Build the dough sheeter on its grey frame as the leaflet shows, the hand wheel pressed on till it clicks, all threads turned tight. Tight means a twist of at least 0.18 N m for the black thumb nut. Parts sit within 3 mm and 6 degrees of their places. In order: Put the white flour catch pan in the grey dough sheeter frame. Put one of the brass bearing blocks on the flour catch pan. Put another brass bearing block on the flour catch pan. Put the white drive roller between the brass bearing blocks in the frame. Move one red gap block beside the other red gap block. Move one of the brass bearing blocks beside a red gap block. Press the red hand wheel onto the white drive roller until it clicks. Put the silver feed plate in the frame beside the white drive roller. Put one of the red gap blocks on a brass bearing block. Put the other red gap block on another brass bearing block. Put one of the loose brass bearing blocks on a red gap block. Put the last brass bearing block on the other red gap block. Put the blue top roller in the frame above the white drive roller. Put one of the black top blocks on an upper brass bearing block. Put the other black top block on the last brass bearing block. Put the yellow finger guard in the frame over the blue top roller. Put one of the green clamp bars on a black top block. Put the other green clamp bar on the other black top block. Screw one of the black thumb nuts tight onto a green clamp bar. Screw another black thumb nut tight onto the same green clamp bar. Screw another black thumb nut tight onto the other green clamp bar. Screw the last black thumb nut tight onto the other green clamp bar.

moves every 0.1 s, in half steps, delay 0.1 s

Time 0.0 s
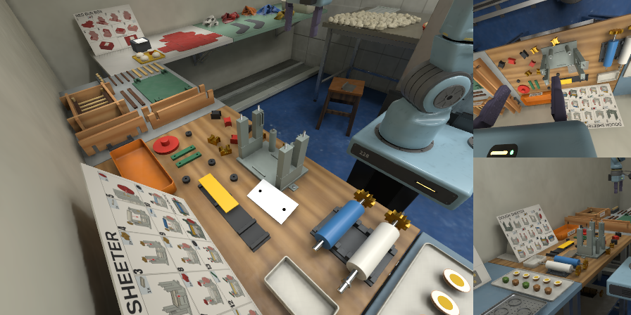C545 R542542398499600500562501421072e622474389

hold
R500498486500502500500
R501492464500506500500
R503502438500514500500
R504520416500524500500
R505534410500532500500
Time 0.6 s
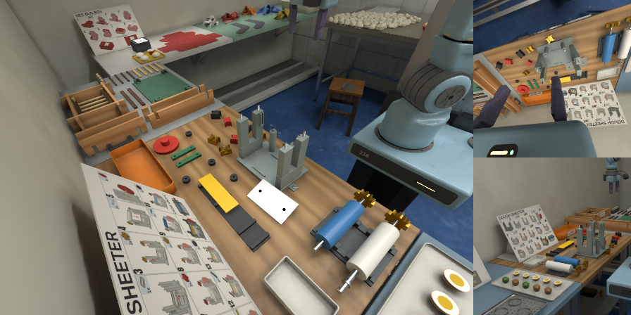C545 R542542388499600500555501417072e623474388

R505540408500534500500
R505542410500534500500
R503546409500536500460
R503548409500536500460
R503548409500536500460
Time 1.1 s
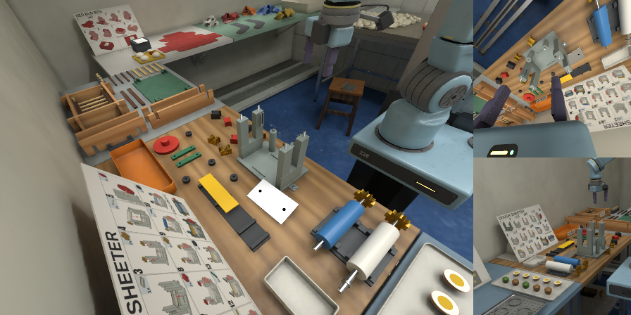C545 R543554362499600500525501403070e619475385

R505548410500538500460
R505550410500538500500
R505550412500536500500
R503550411500536502500
R502550413500536502500
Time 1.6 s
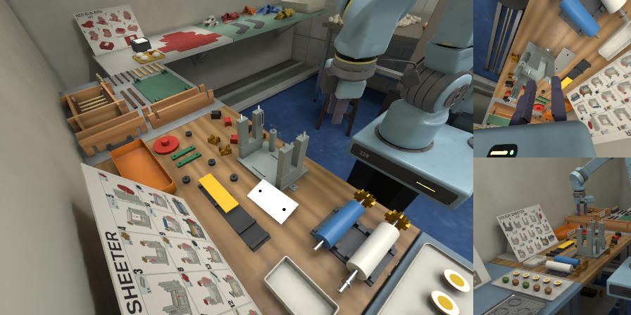C545 R544569335499600501487501401026e604478375

R505550412498536500500
R503550411498536500500
R505550412500536500500
R503552411500536502500
R502552413500536502500
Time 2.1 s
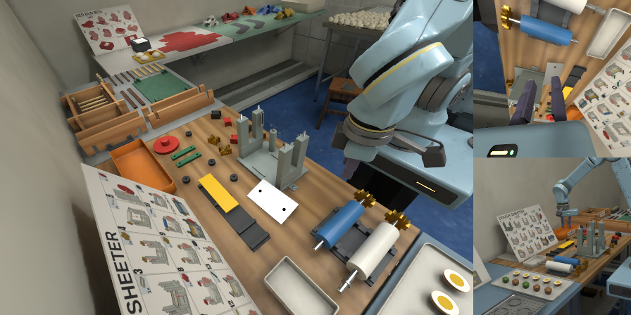C545 R545582312500600501458500409026e595484362

R504552414498536500500
R504552416498536500500
R502552413500534500500
R502550413500530500500
R503544426498522502500
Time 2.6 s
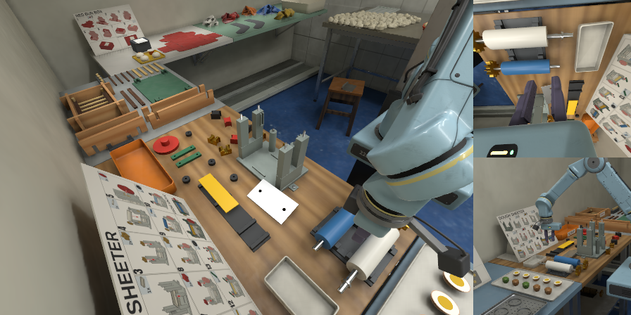C545 R546597288500600501430500428026e588495342

R502536446498512502500
R501522466500504500500
hold
hold
R500498502
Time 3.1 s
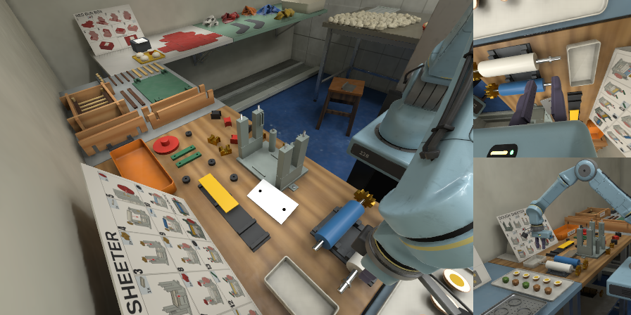C545 R547603277500600500424500434026e586504331

hold
B500499500
B500492500
B500480500
B500467500
B500456500
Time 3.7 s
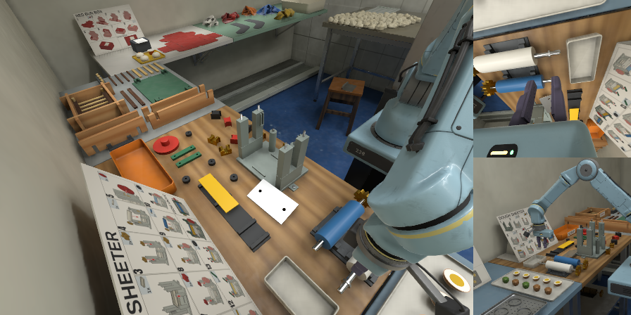C545 R543603282500600500425500434026e584503334

B500448500
B500442500
B500440500
B500440500
B500444500
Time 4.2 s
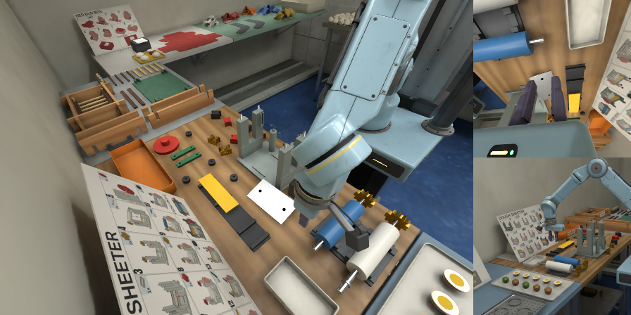C545 R524603305500600500425500434026e566503356

B500451500
B500461500
B500472500
B500484500
hold
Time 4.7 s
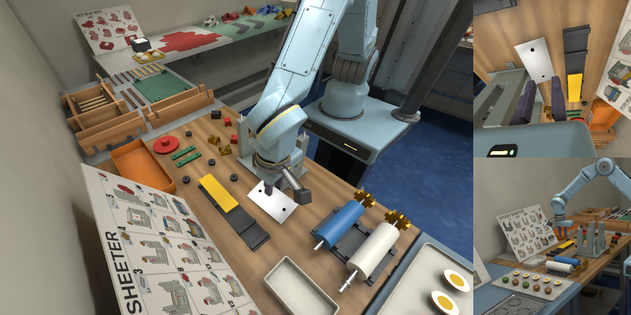C545 R510603323500600500425500434026e550503376

hold
hold
hold
hold
hold
R500520488
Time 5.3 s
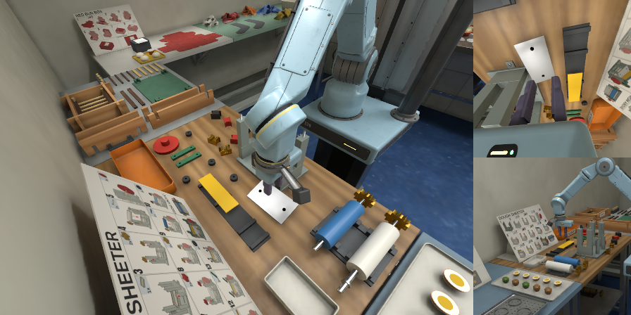C545 R510603323500600500425500434026e550503377

R500538472
R500544443
R499536421
R499530407
R500522405
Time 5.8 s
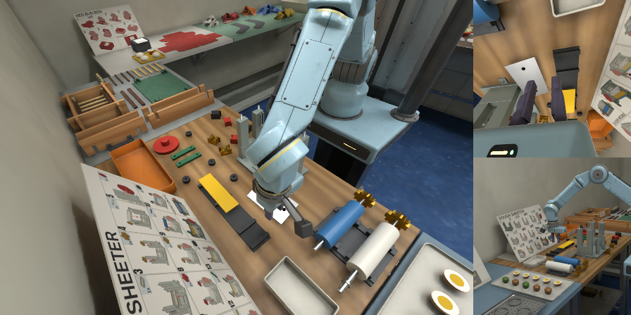C545 R510612309500600500425500434026e548513368

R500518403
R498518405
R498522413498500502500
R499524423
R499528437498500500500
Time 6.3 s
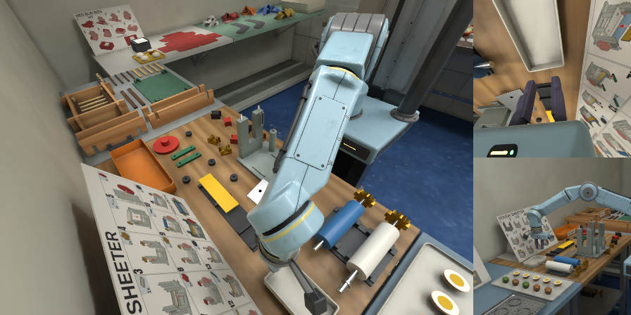C545 R510618284500600500424500434026e548534352

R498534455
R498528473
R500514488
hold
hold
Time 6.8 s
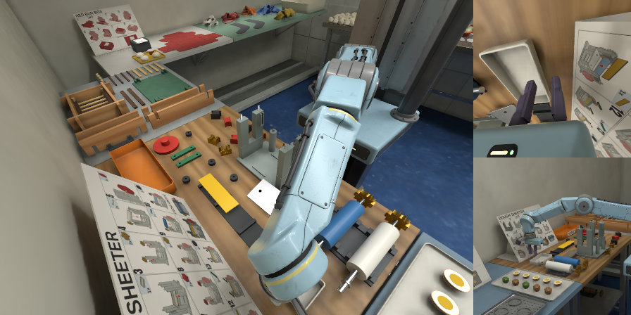C545 R510624276500600500424500434026e548552346

hold
hold
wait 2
R493488521500502500500
R484480542
R482494552500502500500
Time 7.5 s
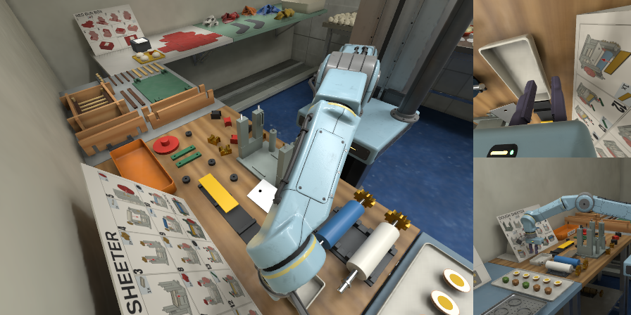C545 R509622279500600499424499435026e547549347

R487518545
R492516527
hold
R500500500
hold
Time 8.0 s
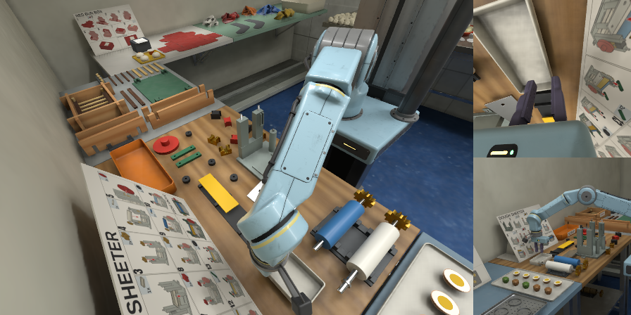C545 R506624286500600499424500436026e545540351

hold
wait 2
R500514500
R500526498
R500532498500502500500
R500530500
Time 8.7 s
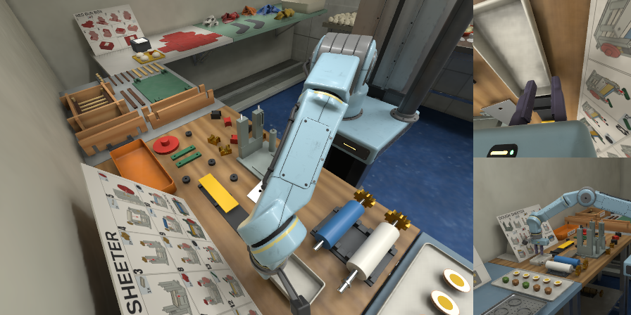C545 R506628286500600500423500436026e545542351

R504526503
R505518505
R504506503
hold
R500500500
R500500500500500500474
hold
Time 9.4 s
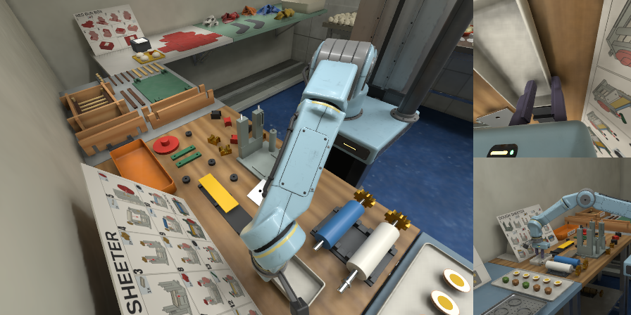C545 R507633287500600500423500436026e545544350

hold
hold
hold
hold
hold
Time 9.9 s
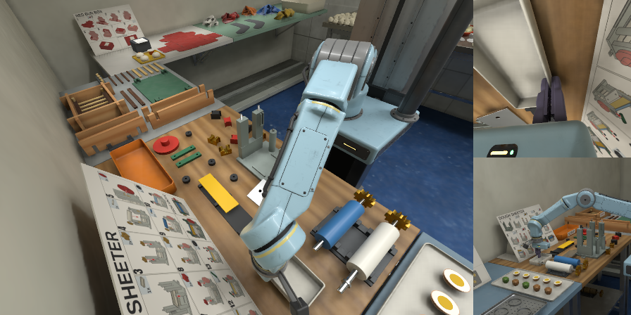C545 R507633287500600499423500436002e545544350

hold
R500490500
R500472500
R493454509
R476444525e486458528
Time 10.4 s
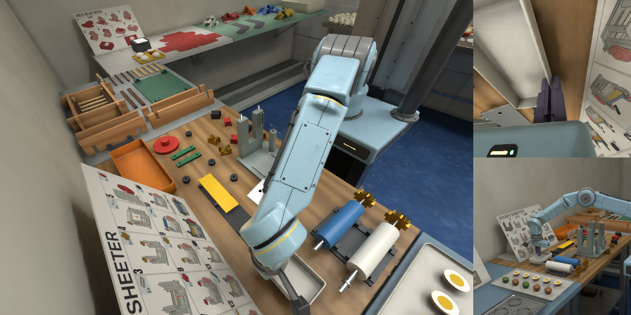C545 R507628287500600499423499436002e545542350

R459446543
R443454558
R440466568500502498500
R441474574
R442480581502502498500
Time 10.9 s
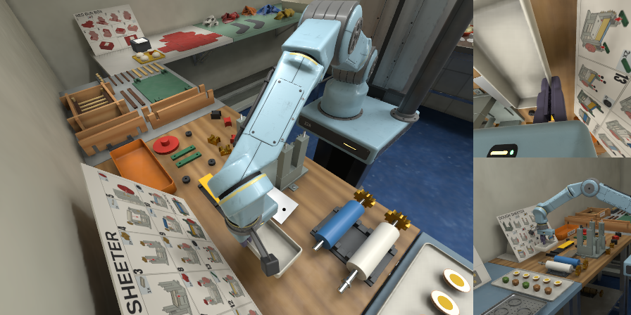C545 R494616302500600499423500437002e539531360

R448486581
R453492586
R461494591502500498500
R470500595502502498500
R482508596
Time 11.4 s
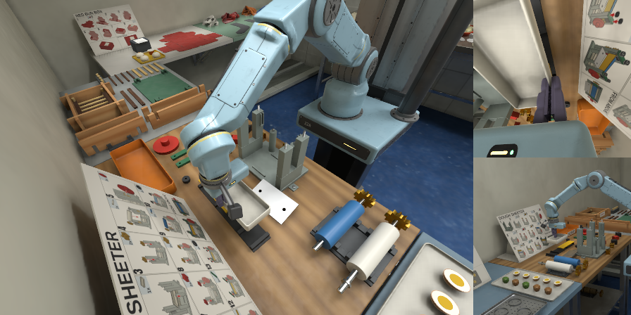C545 R481613325501600501422501437002e532522373

R500514599500502498500e486464555
R517518593e493464551
R531524591502502498500e502464543
R547528582
R549528566
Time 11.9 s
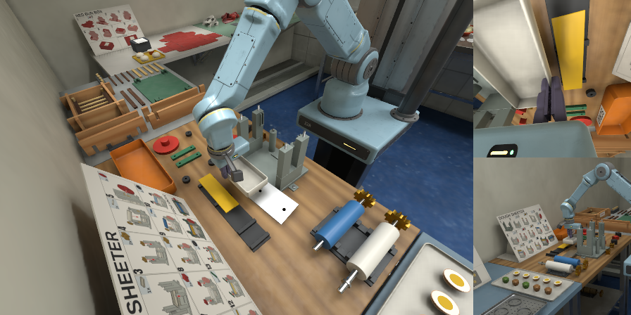C545 R484618351502600501421503439002e530512387

R544520547
R528512528
R512504512
hold
hold
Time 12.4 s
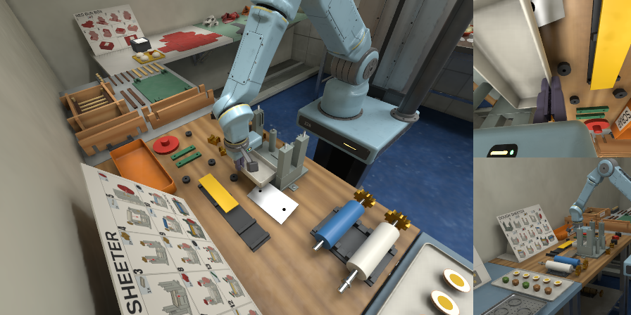C545 R492622360502600502421503439002e532507390

hold
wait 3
R514504512
R529510524
R534510529
R538510530500498498500
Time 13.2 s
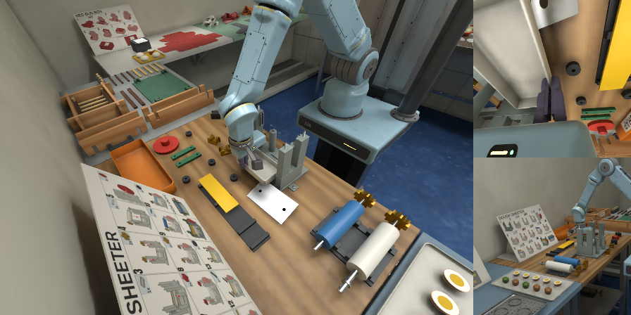C545 R496624364502600502421503439002e533506391

R534510527
R529512524
R518514517
R511514510
R504514503
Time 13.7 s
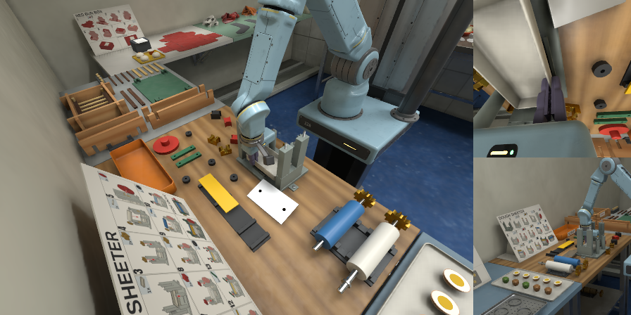C545 R504627370503600502422504438002e534504393

R502514500
hold
R500504500
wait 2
R500504500500500500512
hold
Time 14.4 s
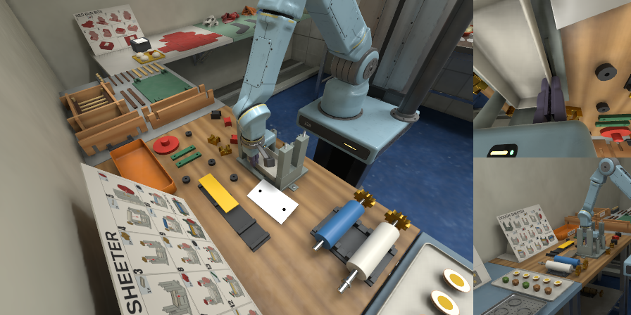C545 R504629370503600502422504438002e533505392

hold
hold
R498496498
R495488495
R489474492
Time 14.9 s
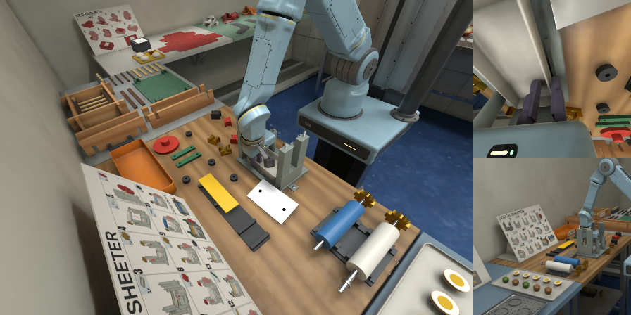C545 R504629370503600502422504438018e533505391

R484458488
R482442485
R480432483500498498500e519474523
R478422483497490492500e511476536
R476416486494480483500e499480546
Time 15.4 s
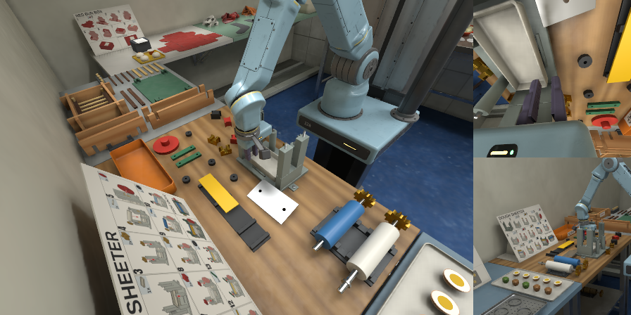C545 R500616366503600502422504437018e538500395

R473408490492468475500
R466404495488460468500
R457416504487458464524
R445438516489458466500
R437470527489458466500
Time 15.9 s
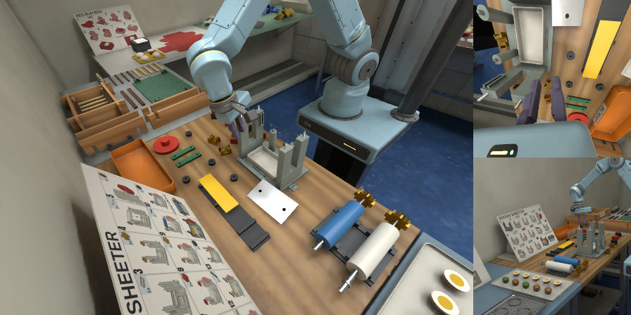C545 R491592365527596498446514417018e533498407

R436514539487458464500
R443554544487458464500
R456576542487456464500
R466586538487456464500
R473592534489458466500
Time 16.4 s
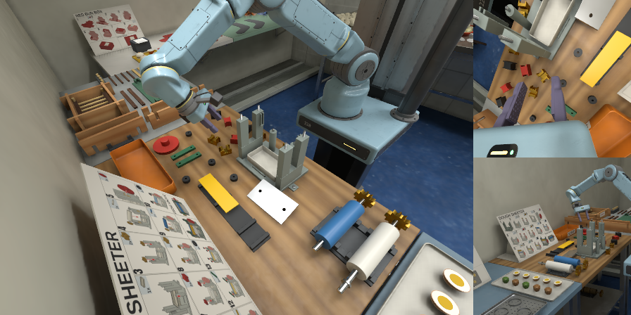C545 R476597375556582505489514402042e511520410

R481592534488460468500
R487592531490462468500
R492586527492468475500
R499570520496482487500
R504544515499494496500
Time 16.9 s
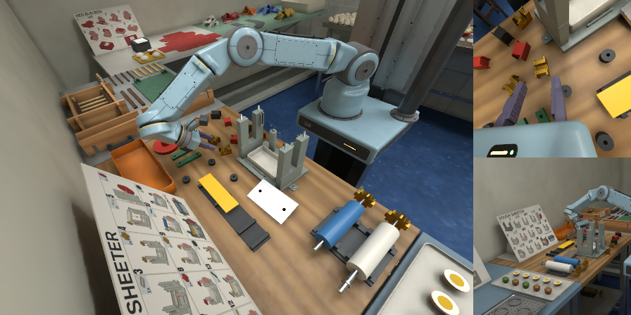C545 R471622384574564522528501404042e498551407

R501520506
hold
hold
hold
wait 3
R507508505500498500500
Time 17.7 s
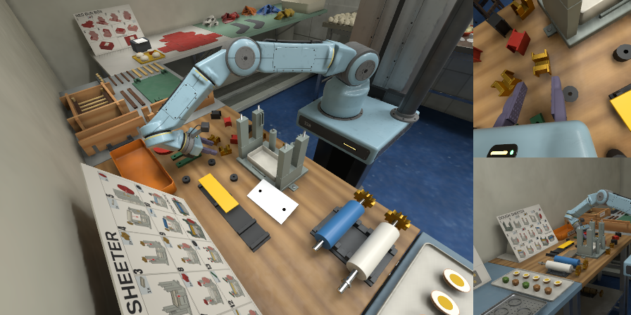C545 R472627386574563524530500405042e497555407

R517516509
R521520509498498502500
R521520507e497490520
R517514507
R511510508
